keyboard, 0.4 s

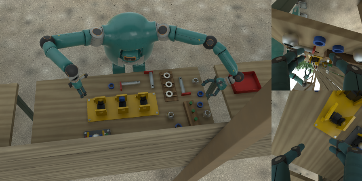R -335 1356 753, -1 100 0, 66 1 -75, 66, tips 0 -42 145, 12 41 147, -12 41 146. L 538 1491 850, -77 63 -8, 23 17 -96, 66, tips 0 42 145, 12 -41 147, -12 -41 147. Base. Camera 1558, 2 87 49, 100 -2 0

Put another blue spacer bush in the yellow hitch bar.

L> a11 f18 s3
